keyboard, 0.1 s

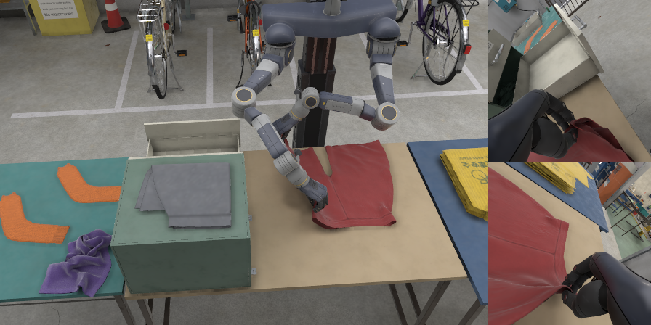R 236 1269 1039, 1 100 0, 97 -1 -22, 0, tips 15 44 122, 22 58 126, 5 57 125, -13 51 121, -27 54 109. L 131 1244 1374, 4 100 0, 99 -4 16, 0, tips 16 -42 121, 21 -58 125, 4 -58 125, -13 -54 122, -27 -55 110. Base. Camera 2181, -2 71 70, 100 2 0

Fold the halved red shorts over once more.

R> d7 r6 w1 e1 L> d10 r8 w2 x1
